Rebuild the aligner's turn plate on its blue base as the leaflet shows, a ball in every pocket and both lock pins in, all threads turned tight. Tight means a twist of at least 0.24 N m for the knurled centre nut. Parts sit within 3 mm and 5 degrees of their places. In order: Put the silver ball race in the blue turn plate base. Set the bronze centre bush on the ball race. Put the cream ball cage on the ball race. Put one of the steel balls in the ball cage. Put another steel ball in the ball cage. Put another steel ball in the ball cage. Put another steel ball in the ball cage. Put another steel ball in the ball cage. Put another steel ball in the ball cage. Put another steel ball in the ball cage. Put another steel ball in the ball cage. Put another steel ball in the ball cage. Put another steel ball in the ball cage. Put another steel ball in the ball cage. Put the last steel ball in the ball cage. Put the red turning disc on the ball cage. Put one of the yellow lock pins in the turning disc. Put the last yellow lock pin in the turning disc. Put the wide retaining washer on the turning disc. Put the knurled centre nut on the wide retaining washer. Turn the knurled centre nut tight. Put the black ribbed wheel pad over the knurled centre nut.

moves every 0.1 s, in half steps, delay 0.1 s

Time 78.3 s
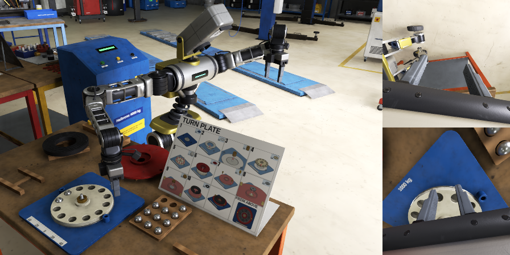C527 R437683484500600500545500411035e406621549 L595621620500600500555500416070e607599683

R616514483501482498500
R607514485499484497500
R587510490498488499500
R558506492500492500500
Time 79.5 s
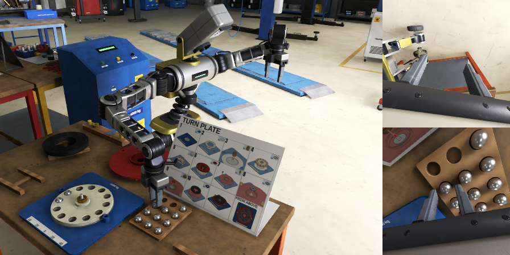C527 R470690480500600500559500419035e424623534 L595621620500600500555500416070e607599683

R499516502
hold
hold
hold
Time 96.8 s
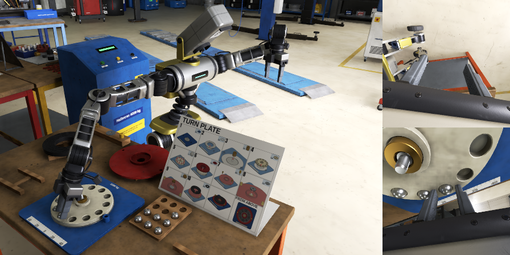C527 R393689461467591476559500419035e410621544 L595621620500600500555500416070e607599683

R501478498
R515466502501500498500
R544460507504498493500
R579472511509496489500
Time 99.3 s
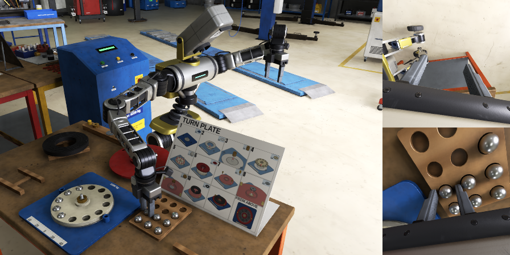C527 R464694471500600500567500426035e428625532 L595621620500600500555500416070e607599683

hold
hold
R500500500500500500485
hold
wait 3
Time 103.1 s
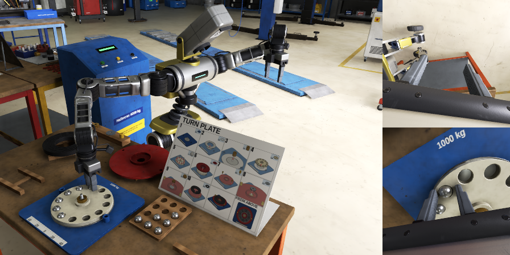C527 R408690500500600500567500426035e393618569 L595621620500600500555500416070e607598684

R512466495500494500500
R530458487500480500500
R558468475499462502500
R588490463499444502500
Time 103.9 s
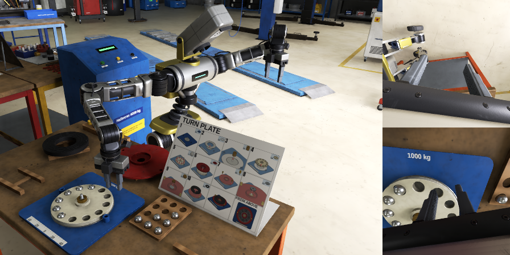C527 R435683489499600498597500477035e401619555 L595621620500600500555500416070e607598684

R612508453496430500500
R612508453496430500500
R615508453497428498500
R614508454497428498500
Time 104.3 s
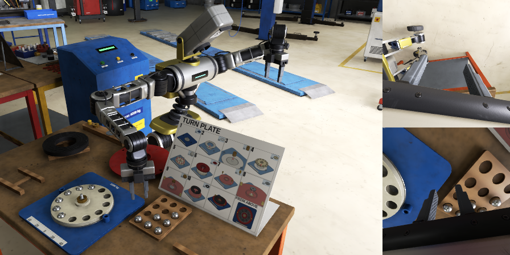C527 R462685477502600496593500536035e419622537 L595621620500600500555500416070e607598684

R610508457497432498500e589506449 Le500500500
R604508458497436498500
R584504465497446498500
R556506479498464499500
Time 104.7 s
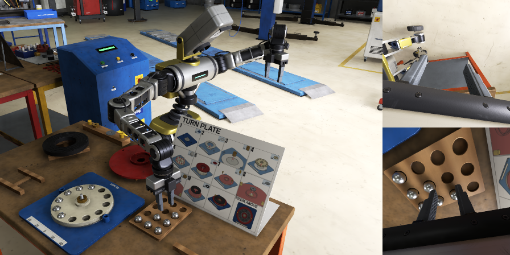C527 R484687468505600496566500575035e438624528 L595621620500600500555500416070e607598684

R529502486498480499500
R510500494
hold
hold
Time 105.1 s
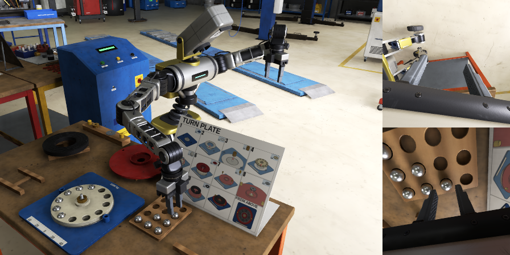C527 R488687467506600496559500581035e442624526 L595621620500600500555500416070e607598684

R500514500
R503528499
R503534499
R500530500
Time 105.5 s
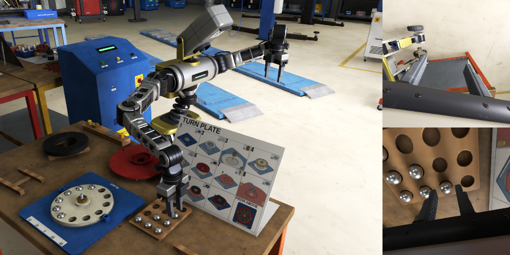C527 R488691467506600495560500580035e442625526 L595621620500600500555500416070e607598684

R500516500
hold
hold
R500500500
R500500500500500500485
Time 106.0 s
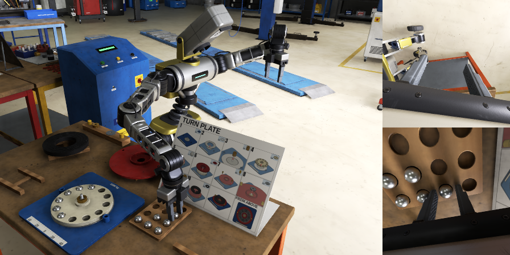C527 R488694467506600495560500580035e443627526 L595621620500600500555500416070e607598684

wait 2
R500500500500500500493
R500498500
R500488500500500500504
R496474500500502500500
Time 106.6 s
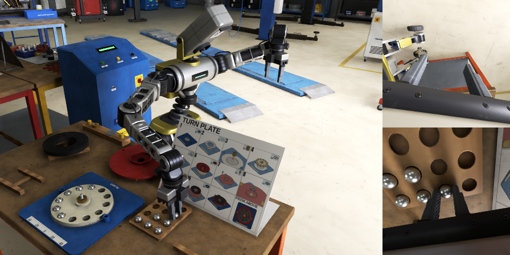C527 R488694467506600495559500580024e443627526 L595621620500600500555500416070e607598684

R474460497499506497500
R447452495496512495500
R409464490493522492500
R382484485493528489500
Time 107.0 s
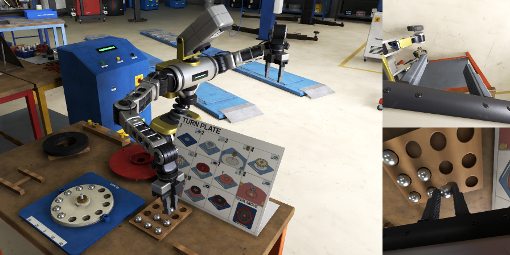C527 R483686466507600494563501577024e437624528 L595621620500600500555500416070e607598684

R367494484490530490500
R366494485487532490500
R367492484487532490500
R367494484487532490500
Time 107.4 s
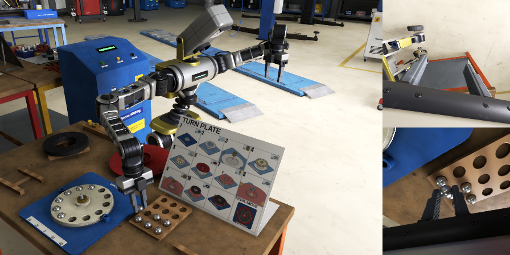C527 R452683463513598482581500559024e416622540 L595621620500600500555500416070e607598684

R365494483486532492500
R362494483485532494500
R362492483485532494500e468498532
R368496485487530495500e477504524
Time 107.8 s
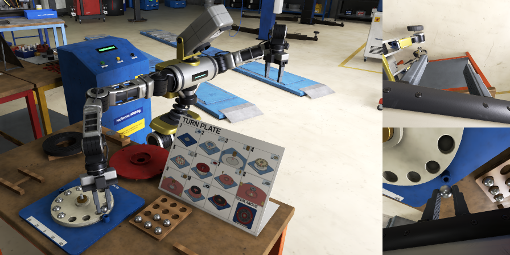C527 R426682459513595471591500541024e408620546 L595621620500600500555500416070e607598684

R400514486488524498500
R436534491491516500500
R470538497
R489528499
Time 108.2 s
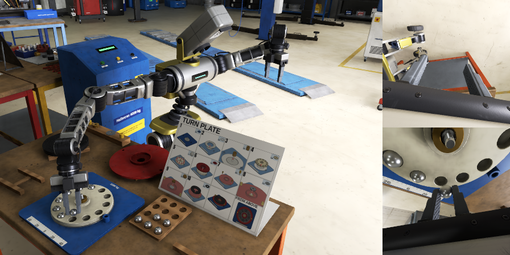C527 R404685457510591461597500524024e406621549 L595621620500600500555500416070e607599683

hold
hold
R502500501
hold
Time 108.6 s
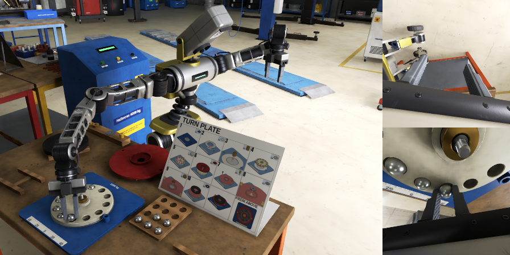C527 R403689457509591460597500523024e407621548 L595621620500600500555500416070e607599684

hold
hold
R500500500500500500511
hold
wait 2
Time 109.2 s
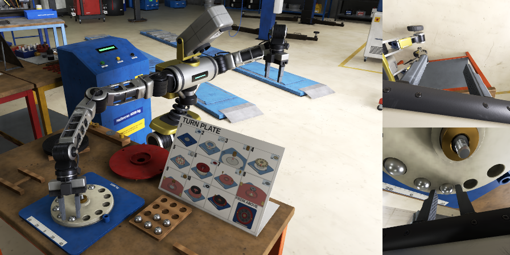C527 R403689457509591460597500523035e407621548 L595621620500600500555500416070e607599684

R500492500
R500480500
R512468502503500499500
R532460504506500501500
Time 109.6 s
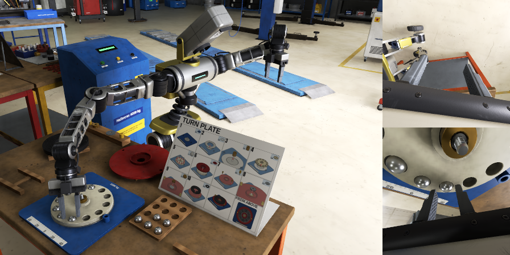C527 R403687457509591460597500523035e406621548 L595621620500600500555500416070e607599683

R562468505510500503500
R592492509514500503500
R611508511519500504500
R616514511520500505500
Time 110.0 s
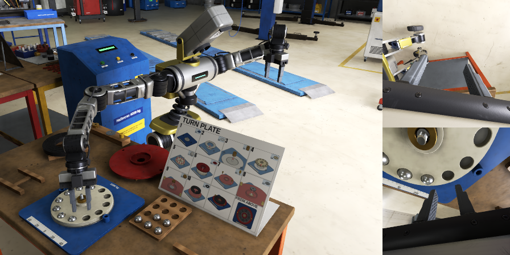C527 R416681458508594467597500523035e407620547 L595621620500600500555500416070e607599683

R618514512520500505500
R617514514520500505500
R617512514520500505500e558510455
R618512512519500504500e568508454
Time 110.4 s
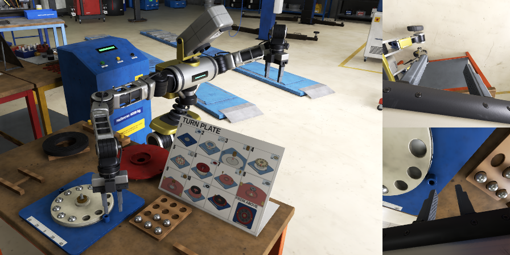C527 R441684461504598481597500523035e416622539 L595621620500600500555500416070e607599683

R613510512519500504500e576506456
R604510511519500504500
R585508509514500503500
R556506507510500503500
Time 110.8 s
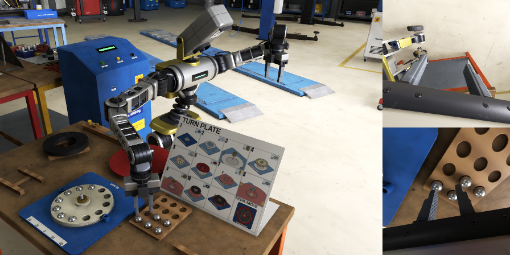C527 R465686463501600495597500523035e432624530 L595621620500600500555500416070e607598684

R530502503
hold
hold
hold
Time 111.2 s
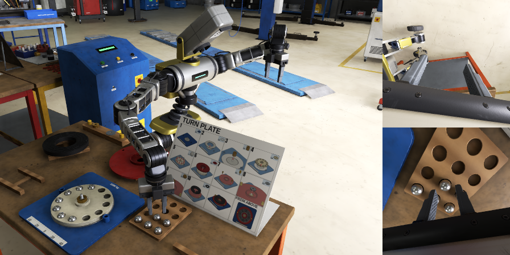C527 R473687464500600500597500523035e439625527 L595621620500600500555500416070e607598684

R500502500
R500504500
R499514502
R496526502
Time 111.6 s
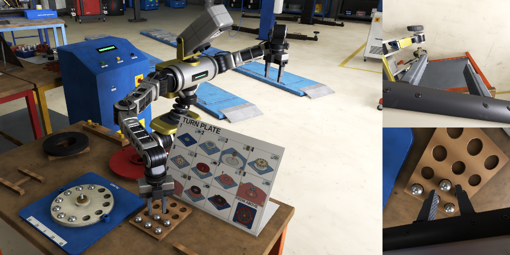C527 R473688464500600500597500523035e439625527 L595621620500600500555500416070e607598684

R496532502
R497528501
R500516500
hold
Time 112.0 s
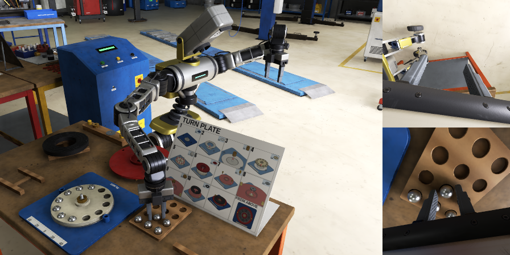C527 R473694464500600500597500523035e439627527 L595621620500600500555500416070e607598684

hold
hold
R501500498500500500485
hold
hold
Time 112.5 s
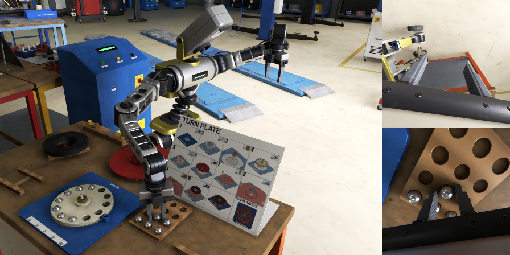C527 R473694464500600500597500523024e439627527 L595621620500600500555500416070e607598684

R500500500500500500493
R500494500
R500482500
R492466507
R474454517
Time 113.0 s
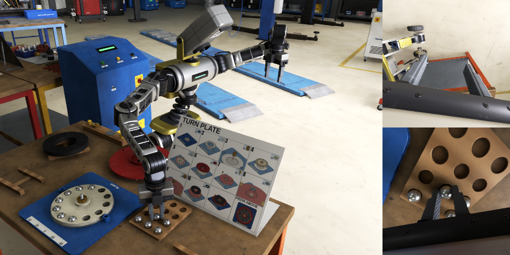C527 R473693464500600500597500523024e439627527 L595621620500600500555500416070e607598684

R445458531
R416474546
R397486559
R393492563
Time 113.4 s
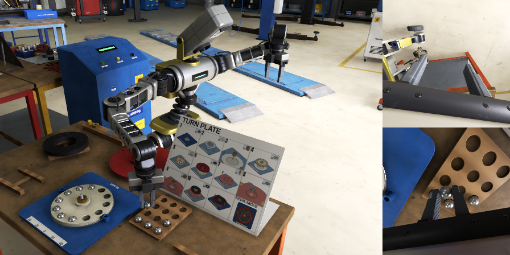C527 R462685471500600499597500523024e426623533 L595621620500600500555500416070e607598684

R394492564
R394492564
R393492563e429490579
R393494563e438494580
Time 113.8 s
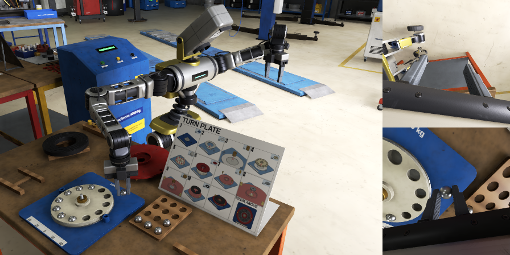C527 R439683484500600499597500523024e406619548 L595621620500600500555500416070e607598684

R409506554e454496568
R435526537
R463536520
R484526507
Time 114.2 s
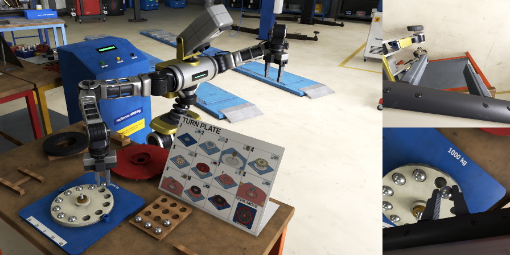C527 R419686496500600500597500523024e396618564 L595621620500600500555500416070e607598684

R496516502
R500514500
R500512500
hold
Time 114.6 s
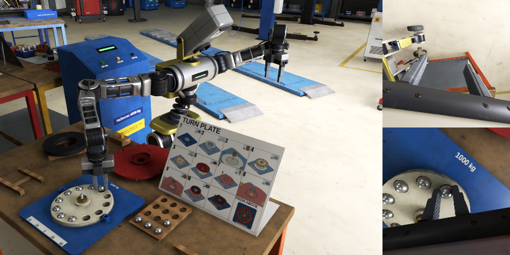C527 R418690497500600500597500523024e396618563 L595621620500600500555500416070e607598684

hold
hold
R500500500500500500511
hold
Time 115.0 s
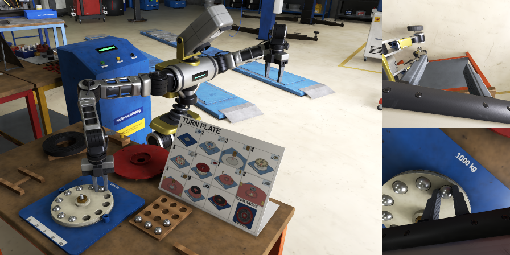C527 R418690497500600500597500523026e396618563 L595621620500600500555500416070e607598684

hold
hold
R500492500
R500478500
R512468491
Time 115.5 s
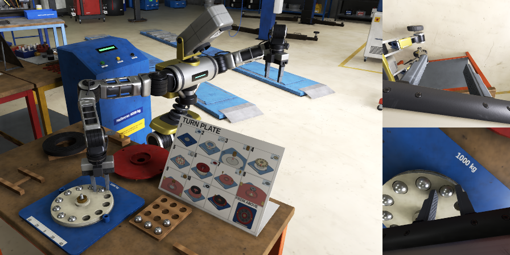C527 R418690497500600500597500523035e396618563 L595621620500600500555500416070e607598684

R531462474500498500500
R557472449
R582494429498498499500
R596512417498496499500
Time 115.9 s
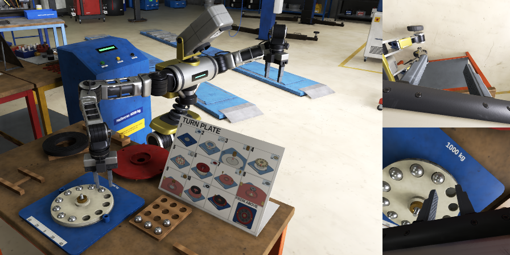C527 R424682491500600500597500524035e399618558 L595621620500600500555500416070e607598684

R601516412497496501500
R597516415496496500500
R592514419
R575512433497498501500
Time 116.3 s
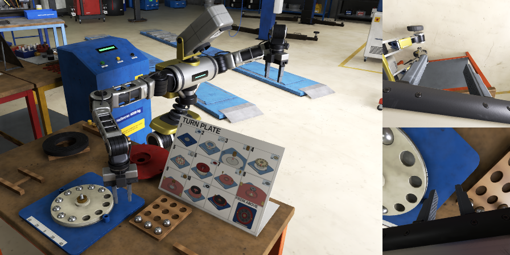C527 R445685473501600498596500527035e416622539 L595621620500600500555500416070e607598684

R555508453497498501500e568508461
R529504473e538498482
hold
hold
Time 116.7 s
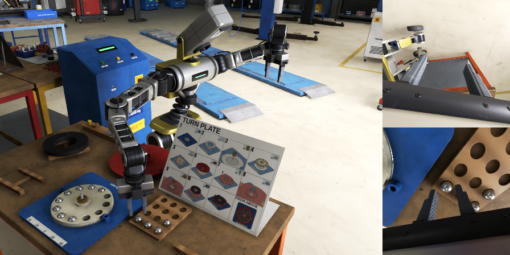C527 R457687462501600497596500528035e431624530 L595621620500600500555500416070e607598684

hold
hold
R498514499
R498528499
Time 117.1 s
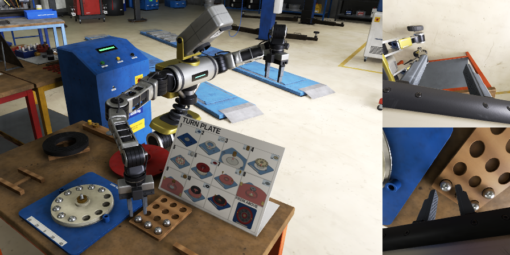C527 R457687462501600497596500528035e431624530 L595621620500600500555500416070e607598684

R500534500
R502528501
R500516500
hold
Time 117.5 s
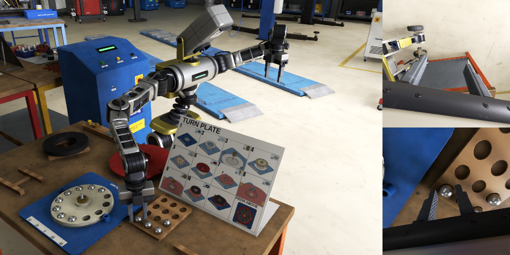C527 R457693462501600497596500528035e432625530 L595621620500600500555500416070e607598684

hold
hold
R500500500500500500485
hold
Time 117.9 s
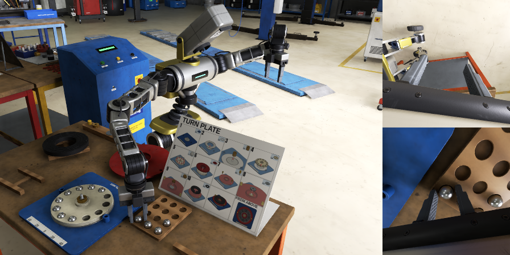C527 R457694462501600497596500528032e432626530 L595621620500600500555500416070e607598684

R500500500
R500500500500500500493
R500492500
R500482500
R491468500498500499500
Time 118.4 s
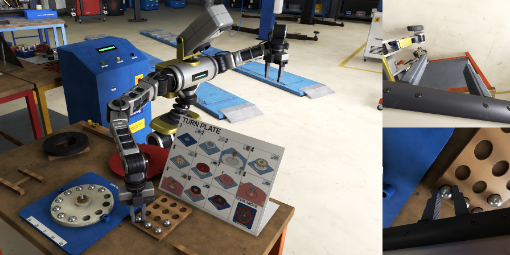C527 R457693462501600497596500528024e432626530 L595621620500600500555500416070e607598684

R478456499497500498500
R451456497492500498500
R416472494486500497500
R396486493485500494500
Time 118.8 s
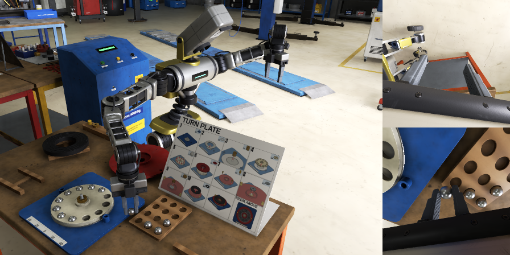C527 R450685461502600492596500528024e427623532 L595621620500600500555500416070e607598684

R388490494483500493500
R389490492482500495500
R391490493481500496500
R409504494486500497500
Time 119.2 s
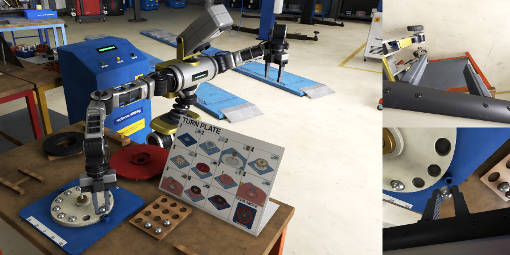C527 R426683460506598480596499528024e414621541 L595621620500600500555500416070e607598684

R440526496490500497500
R470536497
R489530499
R497518501499500502500
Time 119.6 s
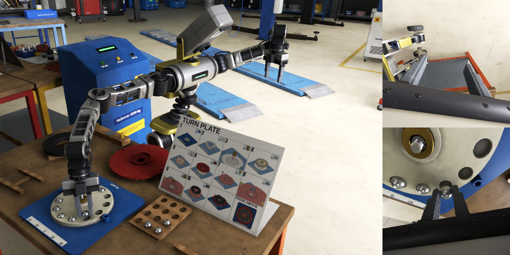C527 R414688459508596474596499528024e410621544 L595621620500600500555500416070e607598684

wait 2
R502500501
hold
R500500500500500500511
hold
